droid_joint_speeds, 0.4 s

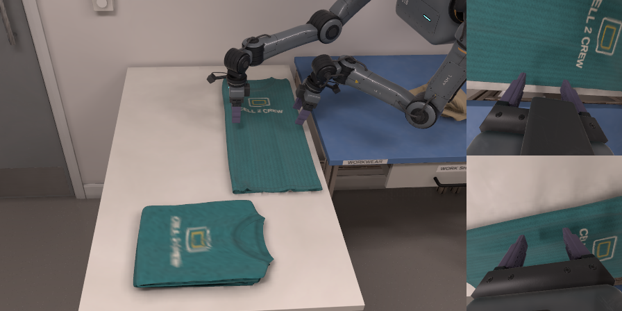R joints 45 -8 -9 43 -23 -88 -134, 638 -96 871, 0 0 -100, -20 -98 0, 72. L joints 7 -4 -49 97 49 -87 -11, 417 -50 868, 26 -16 -95, -21 -97 11, 72. Torso joints 497. Base. Camera 982 1255 1845, -19 -74 -64, -97 23 2

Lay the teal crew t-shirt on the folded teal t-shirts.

[-0.01, 0.01, 0.00, 0.01, 0.00, -0.01, 0.00, 0.23, 0.00, 0.00, -0.03, 0.00, 0.01, 0.02, 0.01, 0.23, 0.000, 0.000, -0.034, 0.098]
